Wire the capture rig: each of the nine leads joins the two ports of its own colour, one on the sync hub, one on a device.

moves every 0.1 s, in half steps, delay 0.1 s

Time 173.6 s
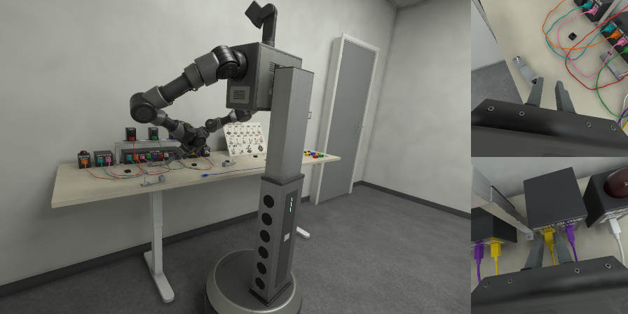C513 R425596660464577552582500557025e512515635 L411583539427568504505500600025e401511490

R515474486e521496528
R539460489e542498550
R567464514e570502569
R593476541500502500497e590506576 L502498500
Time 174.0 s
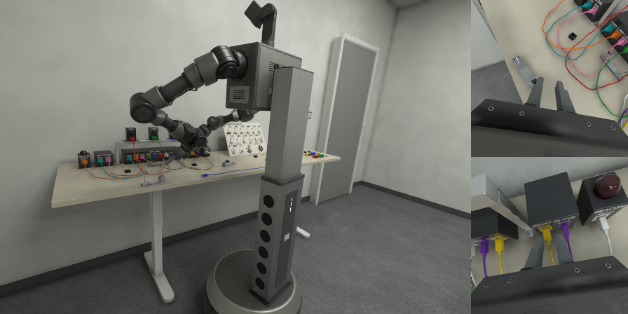C513 R432590659464577552582500557025e520515644 L411583539427568504505500600025e401511490

R601488560e598502575
R593492560e592496564
R576496549e576494547
R552496532e552494532
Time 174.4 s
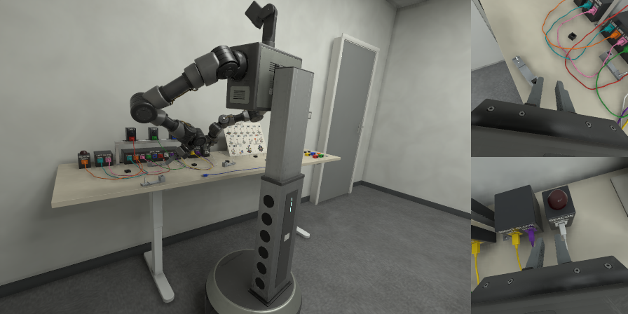C513 R450587670464577552582500557022e538515656 L411583540427568504505500600025e401510490

R526498517
hold
hold
hold
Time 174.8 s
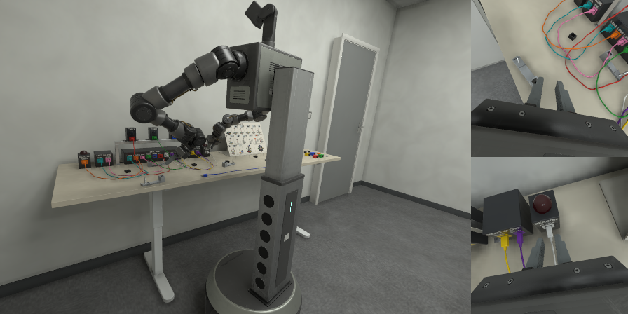C513 R454587672464577552582500557022e541515658 L411583540427568504505500600025e401511490

hold
R495514507
R489530515
R484538520502498502500
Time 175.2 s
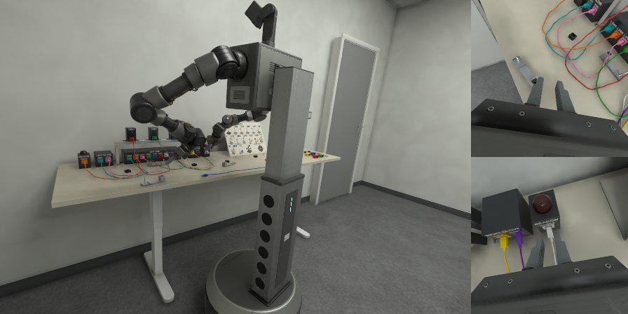C513 R453590674464578552583500556022e539515657 L411583540427568504505500600025e401511490

R484534520
R487528517
R493520514
hold
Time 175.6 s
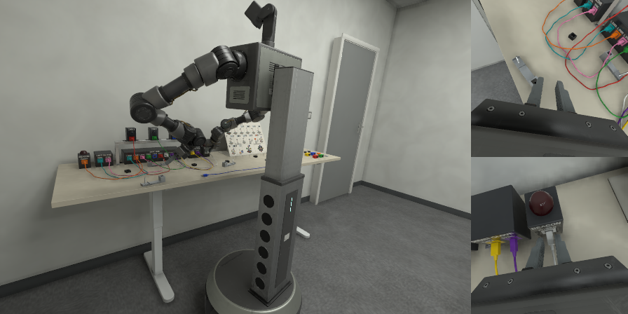C513 R450596678463577553582500557022e536516655 L411583540427568504505500600025e401511490

R498502502
hold
R500500500500500500478
hold
